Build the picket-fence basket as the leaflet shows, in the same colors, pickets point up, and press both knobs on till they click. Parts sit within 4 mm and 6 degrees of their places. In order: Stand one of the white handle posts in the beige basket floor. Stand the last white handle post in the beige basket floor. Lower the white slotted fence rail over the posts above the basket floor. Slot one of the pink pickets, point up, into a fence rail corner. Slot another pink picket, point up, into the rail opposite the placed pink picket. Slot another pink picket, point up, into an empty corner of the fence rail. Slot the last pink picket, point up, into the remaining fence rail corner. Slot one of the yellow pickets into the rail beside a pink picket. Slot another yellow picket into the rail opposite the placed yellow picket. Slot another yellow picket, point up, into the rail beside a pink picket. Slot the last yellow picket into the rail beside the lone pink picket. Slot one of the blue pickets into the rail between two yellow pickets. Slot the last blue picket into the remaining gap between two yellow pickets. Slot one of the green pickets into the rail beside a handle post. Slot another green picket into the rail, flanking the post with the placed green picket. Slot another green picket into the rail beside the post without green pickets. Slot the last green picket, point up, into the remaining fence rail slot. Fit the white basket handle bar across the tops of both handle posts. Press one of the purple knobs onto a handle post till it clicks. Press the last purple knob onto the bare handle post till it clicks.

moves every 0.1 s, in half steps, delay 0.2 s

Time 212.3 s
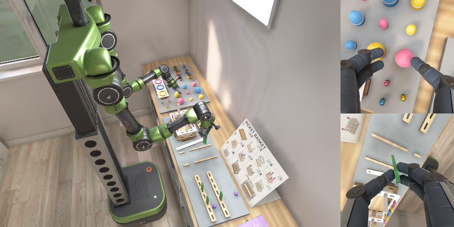C545 R532761467493599490436488424001t500490645i512507647m488508646e446730434 L496790599539587529541513409043t500531645i512470646m488471646e403732541

R462498662502446500500
R454496660502448500500
R448496659502448500500
R443496658502448500500
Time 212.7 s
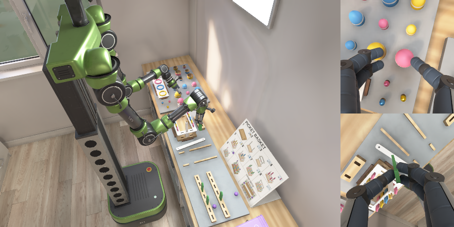C545 R526761494496599488463487408001t500490645i512507647m488508646e450728443 L496790599539587529541513409043t500531645i512470646m488471646e403732541

R437496654502450500500
R434498652502452500500
R432504649502452500500
R431518645502454500500
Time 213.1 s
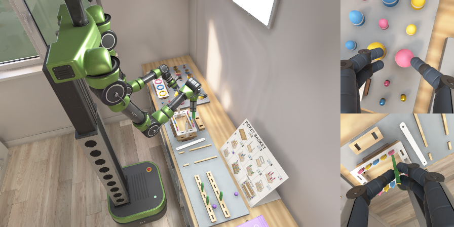C545 R518761518499599487488487402001t500490645i512507647m488508646e453726451 L496790599539587529541513409043t500531645i512470646m488471646e403732540

R434538638502458500500
R443558615502464500500
R459576581502472500500
R474578548502480500500
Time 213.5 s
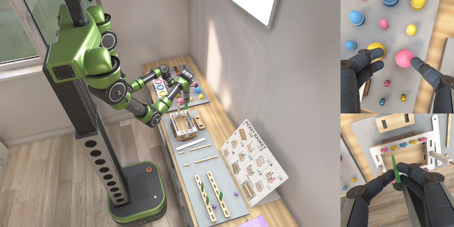C545 R506766545502599487517487402001t500490645i512507647m488508646e455719466 L496790599539587529541512409043t500531645i512470646m488471646e403732540

R488570520
R495550505
R498528498
hold
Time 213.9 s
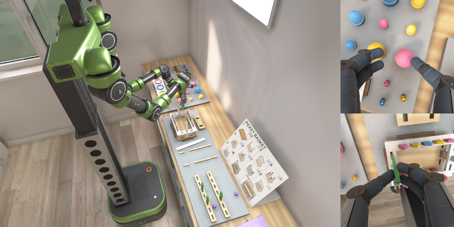C545 R502778551503599488525487404001t500490645i512507647m488508646e455717470 L496790599539587529541512409043t500531645i512470646m488471646e403732540

hold
hold
hold
hold
hold
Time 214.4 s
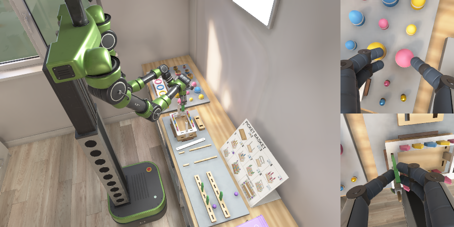C545 R502780551503599488525488404001t500490645i512507647m488508646e455717470 L496790599539587529541512409043t500531645i512470646m488471646e403732540

R499498496
hold
R499498496
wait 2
R498500498500506498500
R498502500501512496500
R498506500
R498508500
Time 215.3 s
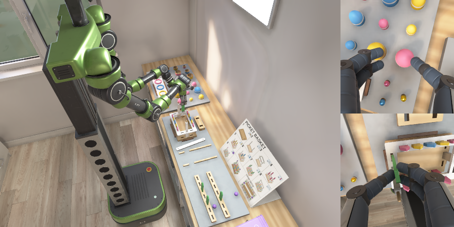C545 R503780551504599488524488404001t500490645i512507647m488508646e455718470 L496790599539587529541512409043t500531645i512470646m488471646e403732540

R498510498
R498512498
R498516498
R498522498
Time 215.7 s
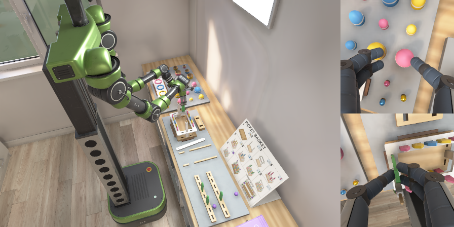C545 R503781551504599488520488403001t500490645i512507647m488508646e454718470 L496790599539587529541512409043t500531645i512470646m488471646e403732540

R498536498
R498550498
R498556498
R498550498
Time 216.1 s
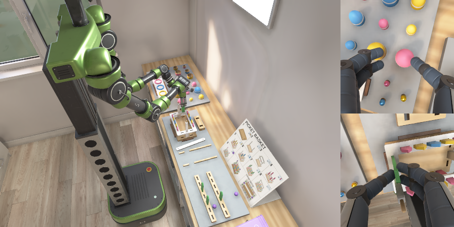C545 R502785551504599488520488403001t500490645i512507647m488508646e455717470 L496790599539587529541512409043t500531645i512470646m488471646e403732540

R498540498
R498530498
R498526498
R498522498
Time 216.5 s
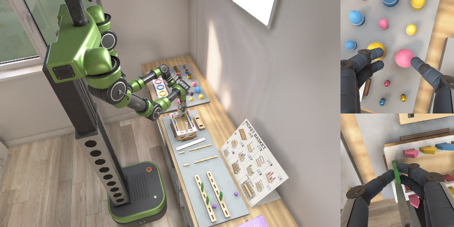C545 R502794551504599488520487403001t500490645i512507647m488508646e456716472 L496790599539587529541512409043t500531645i512470646m488471646e403732540

R498514498
hold
R498500498
hold
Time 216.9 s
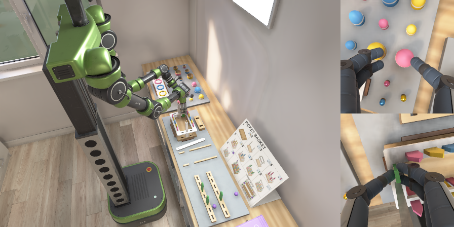C545 R502798551504599488520487403001t500490645i512507647m488508646e456715473 L496790599539587529541512409043t500531645i512470646m488471646e403732540

hold
R498500498t500505498i500496498m500496498
Rt500501500i500499500m500499500
R498502498t500498500i500502500m500502500
R498496498t500497500i500503500m500503500
R498474498t500496500i500504500m500504500
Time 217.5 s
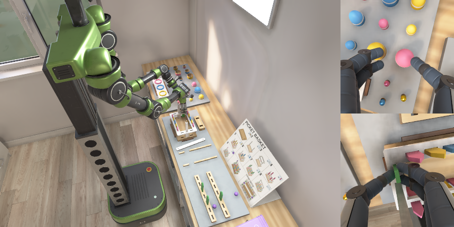C545 R502799551504599488520488403003t500489645i512508647m488509647e456715473 L496790599539587529541512409043t500531645i512470646m488471646e403732540

R498442498t500492500i500510500m500508500
R502408492500506498500t500494500
R504384482500510500500m500506500
R513368460500520500500
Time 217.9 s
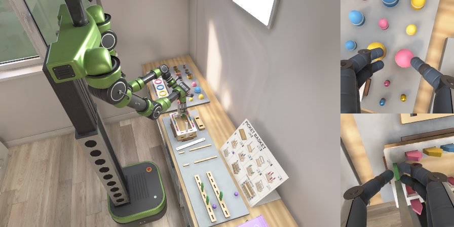C545 R502796552504599488520488403011t500484645i512512647m488513647e456716472 L496790599539587529541512409043t500531645i512470646m488471646e403732540

R522366433500528500500
R534388397500536500500
R544418368500540500500
R550452347498542502500
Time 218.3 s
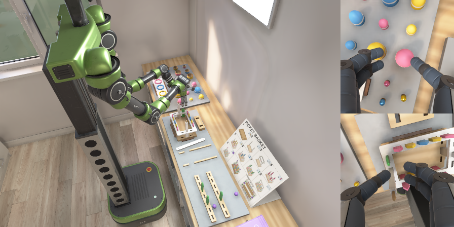C545 R505772545504599489508488401021t500480645i512519647m488519647e452722463 L496790599539587529541512409043t500531645i512470646m488471646e403732540

R552476339498544502500
R551494335498546502500
R549504333498548500500
R545510332498548500500
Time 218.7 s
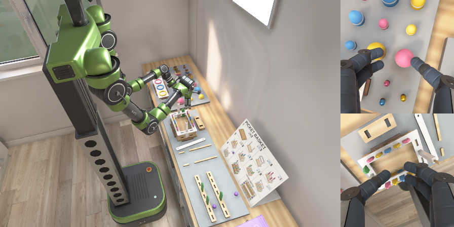C545 R512764524501599488487489401021t500480645i512519647m488519647e450726453 L496790599539587529541512409043t500531645i512470646m488471646e403732541

R541512331498548500500
R538516330498548500500
R534520329498548500500
R529524330498548500500
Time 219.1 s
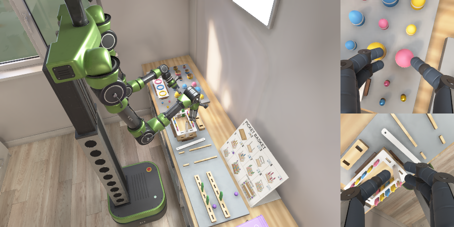C545 R521765492496599489458488410021t500480645i512519647m488519647e443730438 L496790599539587529541512409043t500531645i512470646m488471646e403732541

R525524330498548500500
R521526331498548500500
R515528330498548500500
R509530330498546500500
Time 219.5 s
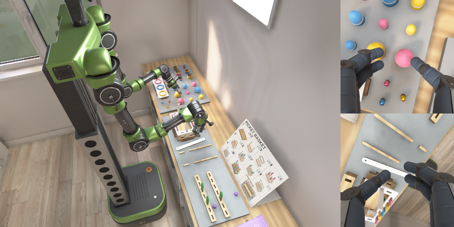C545 R526769468494599490437488423021t500480645i512519647m488519647e439732432 L496790599539587529541512409043t500531645i512470646m488471646e403732541

R501530329498546498500
R494534331498544498500
R486538332498542500500
R485548339498540500500
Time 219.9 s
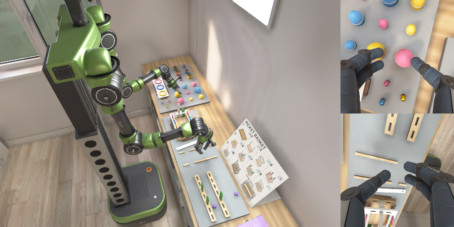C545 R528773439491599492419488443021t500480645i512519647m488519647e434732428 L496790599539587529541512409043t500531645i512470646m488471646e403732541

R482560349498536500500
R486576383498530500500
R491584418498522500500
R494580458498514500500
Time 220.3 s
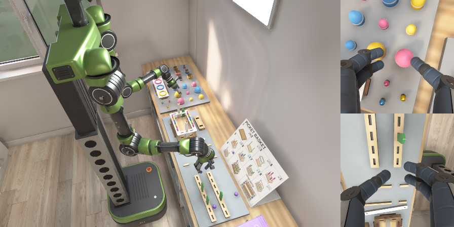C545 R526781412489599495407488464021t500480645i512519647m488519647e431733427 L496790599539587529541512409043t500531645i512470646m488471646e403732541

R498566481
R497540495
hold
R498504502
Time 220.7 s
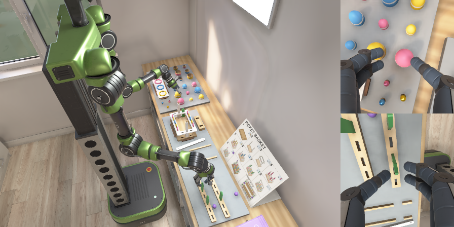C545 R525794402489599495404488474021t500480645i512519647m488519647e432732426 L496790599539587529541513409043t500531645i512470646m488471646e403732541

hold
hold
hold
hold
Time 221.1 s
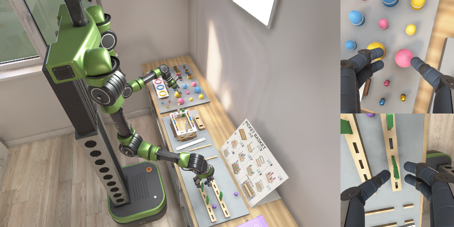C545 R524797402489599495404488475021t500480645i512519647m488519647e432732426 L496790599539587529541513409043t500531645i512470646m488471646e403732541

hold
R498500502
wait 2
R498510502t500504501i500494500m500495500
R498520502
R498520502t500504500i500494500m500495500
Rt500506500i500494500m500495500
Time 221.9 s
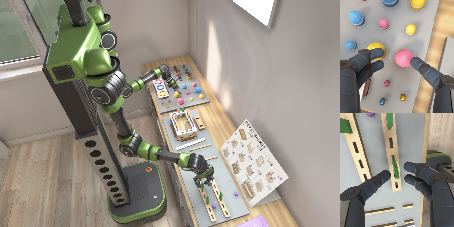C545 R524798402489599495404488474018t500482646i512517647m488517647e431732426 L496790599539587529541513409043t500531645i512470646m488471646e403732541

Rt500506500i500494500m500495500
Rt500505500i500494500m500495500
Rt500506500i500494500m500495500
Rt500501500i500499500m500494500
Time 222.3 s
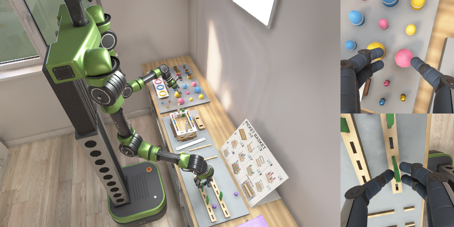C545 R524800402489599495404488474007t500487646i512511647m488512647e432732426 L496790599539587529541513409043t500531645i512470646m488471646e403732541

Rt500503498i500497498m500498499
Rt500507496i500494496m500495497
Rt500512494i500491496m500493496
Rt500512495i500491496m500492496
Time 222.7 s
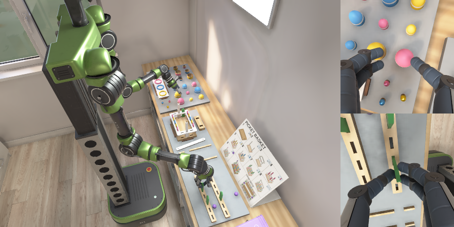C545 R524800402489599495404488474003t500489646i512508647m488509647e431732426 L496790599539587529541513409043t500531645i512470646m488471646e403732541

R498486500
R498462500
R498432500t500510496
R498404502
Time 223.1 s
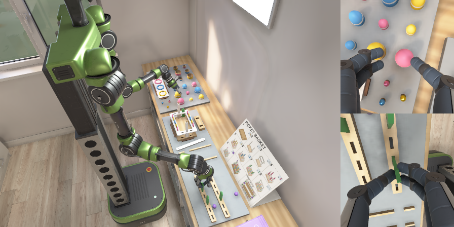C545 R524799402489599495404488474001t500490645i512508647m488509646e431733426 L496790599539587529541513409043t500531645i512470646m488471646e403732541

R496378509500496500500
R492358521500486500500
R483356543500476500500
R473368572500468500500
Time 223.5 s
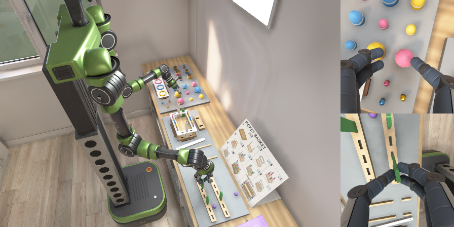C545 R524783403490599495404489473001t500490645i512508646m488509646e431733426 L496790599539587529541513409043t500531645i512470646m488471646e403732541

R462400604502464502500
R452438631502460502500
R445474646502458502500
R441496653502454502500
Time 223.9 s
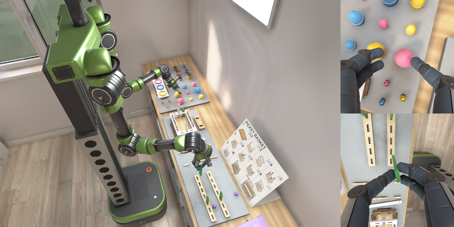C545 R521763413491599493409489459001t500490645i512508646m488509646e430733427 L496790599539587529541513409043t500531645i512470646m488471646e403732541

R439506655502454500500
R439508657502452500500
R437508656502452500500
R435506654502452500500
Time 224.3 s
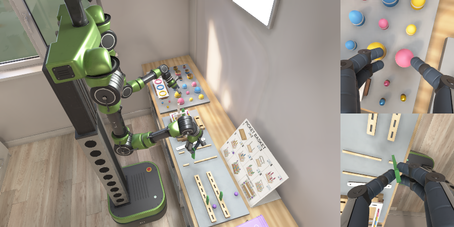C545 R511760441492599490425488435001t500490645i512508646m488509646e420733427 L496790599539587529541513409043t500531645i512470646m488471646e403732541

R437504654502452500500
R439502657502450500500
R445500658502450502500
R452500662502450502500
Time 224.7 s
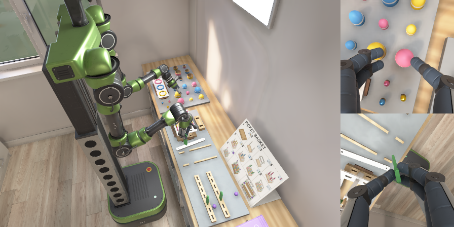C545 R500761466496599488445487417001t500490645i512508646m488509646e420732425 L496790599539587529541513409043t500531645i512470646m488471646e403732541

R458500663502452502500
R464500664502452500500
R468498665502452500500
R473498666504452501500
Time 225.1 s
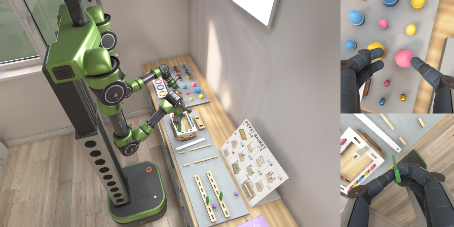C545 R493761493498599487471487405001t500490645i512508646m488509646e429733431 L496790599539587529541513409043t500531645i512470646m488471646e403732541

R478500665504454503500
R480508665502456502500
R481522659502458500500
R481542651502460500500
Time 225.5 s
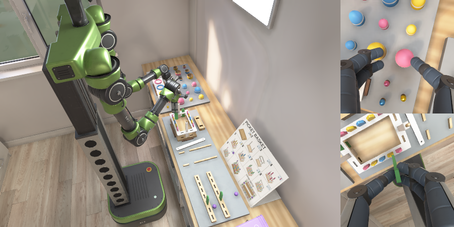C545 R489761517501599487494487401001t500490645i512508646m488509646e437731443 L496790599539587529541513409043t500531645i512470646m488471646e403732541

R482562625502466500500
R485578591502474500500
R489580553504482501500
R493572525
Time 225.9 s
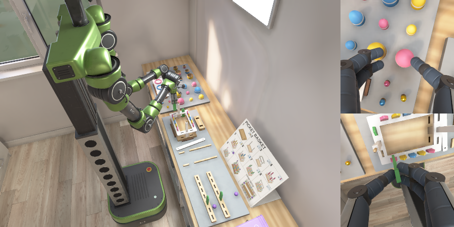C545 R487766543504599487517487402001t500490645i512508646m488509646e444725460 L496790599539587529541512409043t500531645i512470646m488471646e403732541

R496552507
hold
hold
R498502498
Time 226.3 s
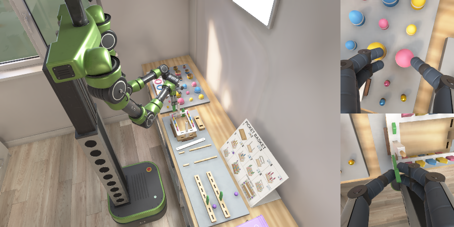C545 R485779550504599488525488404001t500490645i512508646m488509646e445723464 L496790599539587529541512409043t500531645i512470646m488471646e403732540

hold
hold
hold
hold
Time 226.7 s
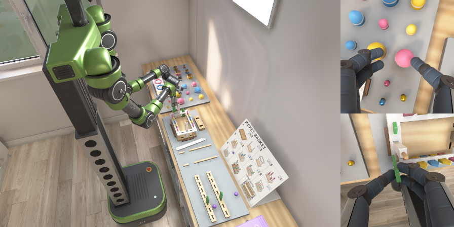C545 R485780550504599489525488404001t500490645i512508646m488509646e445723464 L496790599539587529541512409043t500531645i512470646m488471646e403732541

R499498496
hold
R499498496
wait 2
R500498488498502500500
R505498478498504500500
R505500478
R503502486500504500500
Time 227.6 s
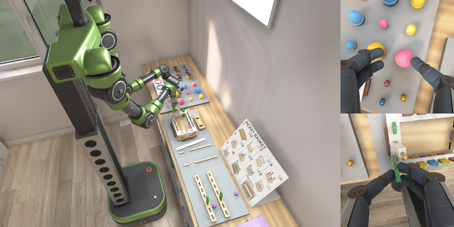C545 R485780549504599488524488404001t500490645i512508646m488509646e445724463 L496790599539587529541512409043t500531645i512470646m488471646e403732541

R499504494
R498506498
R498510498
R498512500
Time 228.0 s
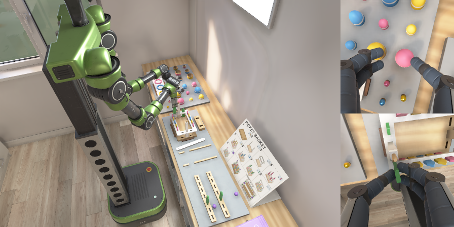C545 R486781547504599488523487403001t500490645i512508646m488509646e445724462 L496790599539587529541512409043t500531645i512470646m488471646e403732541

R498516500
R498524498
R498538498
R499552496
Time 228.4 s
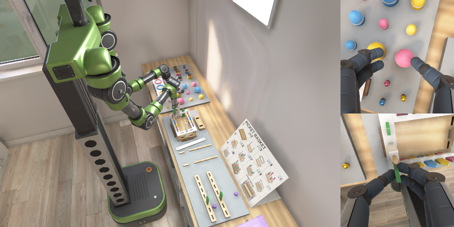C545 R486783547504599488522487403001t500490645i512508646m488509646e445724462 L496790599539587529541512409043t500531645i512470646m488471646e403732541

R498554498
R498550498
R498540498
R498532498
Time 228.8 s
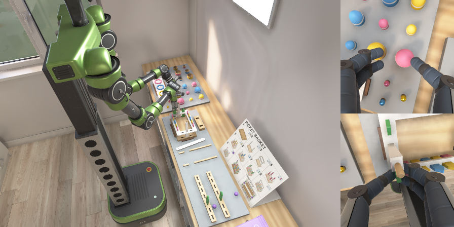C545 R486790547504599488522487403001t500490645i512508646m488509646e445724462 L496790599539587529541512409043t500531645i512470646m488471646e403732541

R498526498
R498522498
R498514498
hold
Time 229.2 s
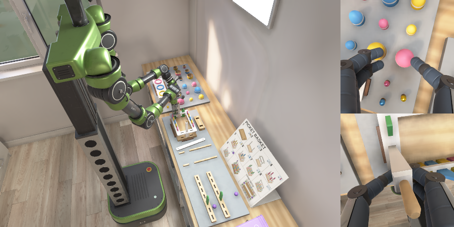C545 R486797547504599488522487403001t500490645i512508647m488509646e446724463 L496790599539587529541512409043t500531645i512470646m488471646e403732541

R498502498
Ri500492497m500491496
hold
hold
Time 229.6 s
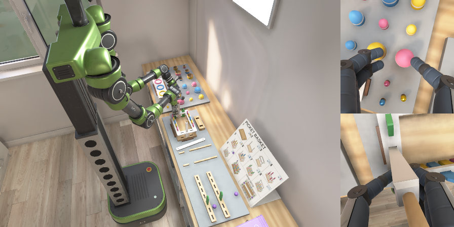C545 R486799547504599488522487403001t500490645i512508647m488509646e446723463 L496790599539587529541512409043t500531645i512470646m488471646e403732541

Rt500505498i500496498m500496498
R498500498t500499500i500499500m500500501
R498502498t500498500i500501500m500502500
R498498498t500497500i500503500m500503500
R498476498t500497500i500504500m500504500
R498446498t500492500i500509500m500508500
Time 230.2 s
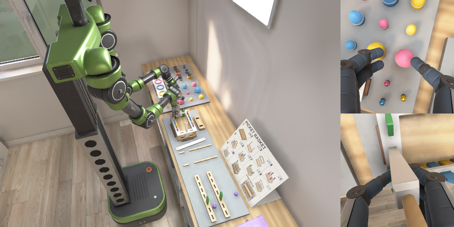C545 R486799547504599488522487403005t500488645i512510647m488511647e446723463 L496790599539587529541512409043t500531645i512470646m488471646e403732541

R499412494500502500500
R501390486500508500500
R505372466500516500500
R510368441500524500500t500499500
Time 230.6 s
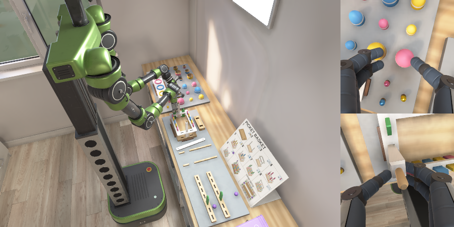C545 R486790547504599488522487403018t500482645i512517647m488517647e445724462 L496790599539587529541512409043t500531645i512470646m488471646e403732541

R516384405500530502500
R520410375500534502500
R525444352500536502500
R527472340500538502500
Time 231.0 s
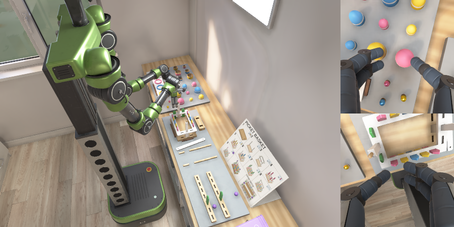C545 R488769537502599488509488401021t500480645i512518647m488519647e443727456 L496790599539587529541512409043t500531645i512470646m488471646e403732541

R530492337500540502500
R532500335500540502500
R538506336500540502500
R542510337500542502500
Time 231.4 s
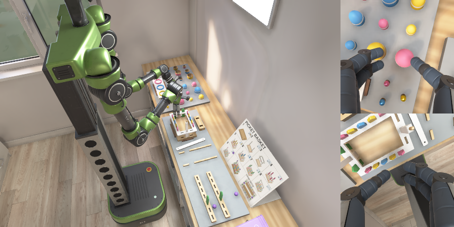C545 R493764511498599489487489401021t500480645i512519647m488519647e436731440 L496790599539587529541512409043t500531645i512470646m488471646e403732541

R546514340500542500500
R548518340500542500500
R552520341498542500500
R554524342498544502500
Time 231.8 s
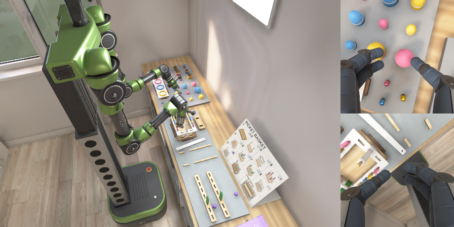C545 R500766484495599491464490407021t500480645i512519647m488519647e427733429 L496790599539587529541512409043t500531645i512470646m488471646e403732541

R559524345500544502500
R563526348500544502500
R568526349500542500500
R570526349498542500500
